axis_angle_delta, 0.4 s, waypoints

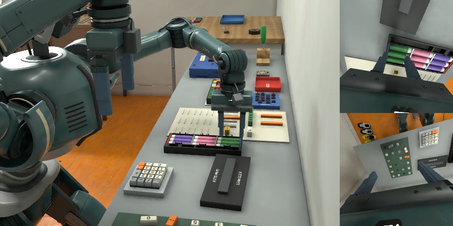R 319 -265 327, 0 0 -100, 0 100 0, 110. L 484 171 56, 0 -1 -100, -100 -1 0, 45. Base. Camera 564 -907 577, -21 89 -39, 98 22 -4

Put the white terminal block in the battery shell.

right position: 0.0 0.1 0.0
left position: 4.8 9.2 -0.1; gripper: 2.3
base: 0.0 0.0 0.0
